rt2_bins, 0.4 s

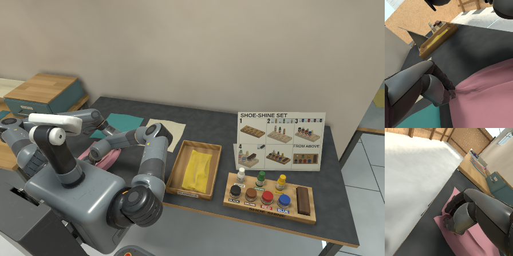R 266 304 16, 1 2 -100, -21 98 2, 15, tips 18 36 121, 25 66 124, 6 68 123, -13 40 63. L 467 287 34, -1 -3 -100, -19 98 -2, 0, tips 17 -33 123, 23 -47 124, 6 -44 123, -14 -43 56. Base. Camera -183 -542 994, 67 35 -66, 44 -90 -3

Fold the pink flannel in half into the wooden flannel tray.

0 129 124 129 128 128 128 98 127 115 128 129 136 128 128 134 128 128 128 129 128 128 128 128 128 128 255 128 128 128 128 128 128 128 128 128 128 128 128 128 128 128
